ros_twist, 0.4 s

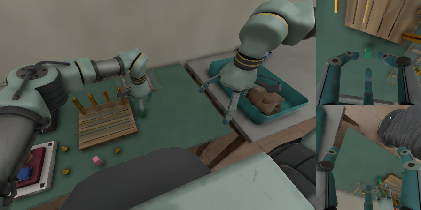R 299 -341 274, 0 0 -100, 0 100 0, 142, tips 0 -82 147, 71 41 147, -71 41 147. L 517 -97 111, 1 0 -100, 67 74 1, 50, tips 0 33 147, 28 -16 147, -29 -16 146. Base. Camera 94 -27 635, 58 -21 -79, -34 -94 0

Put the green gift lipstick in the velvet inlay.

right_twist: {linear: {x: 0.000, y: 0.000, z: 0.000}, angular: {x: 0.00, y: 0.00, z: 0.00}}
right_gripper: {position: 0.142}
right_thumb: {thumb_x: 0.000, thumb_y: 0.000, thumb_z: 0.000}
right_index: {index_x: 0.000, index_y: 0.000, index_z: 0.000}
right_middle: {middle_x: 0.000, middle_y: 0.000, middle_z: 0.000}
left_twist: {linear: {x: 0.001, y: 0.003, z: -0.015}, angular: {x: 0.00, y: 0.00, z: 0.02}}
left_gripper: {position: 0.050}
left_thumb: {thumb_x: 0.000, thumb_y: 0.000, thumb_z: 0.000}
left_index: {index_x: 0.000, index_y: 0.000, index_z: 0.000}
left_middle: {middle_x: 0.000, middle_y: 0.000, middle_z: 0.000}
cmd_vel: {linear: {x: 0.000, y: 0.000}, angular: {z: 0.000}}
